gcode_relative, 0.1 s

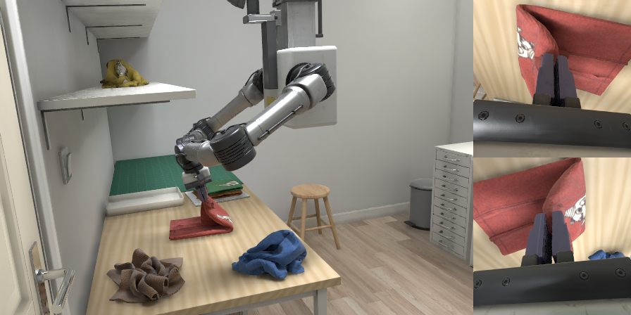R 382 -60 145, -24 3 -97, -96 12 24, 6. L 401 67 146, -24 3 -97, 96 -13 -24, 3. Base. Camera 599 1384 576, -24 -95 -22, -97 25 -6

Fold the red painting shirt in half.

T1 G91 G1 X13.4 Y-1.6 Z-6.3 A0.2 B1.4 C0.0 S7.2
T2 G91 G1 X14.3 Y-1.6 Z-5.7 A0.0 B1.4 C0.0 S0.8
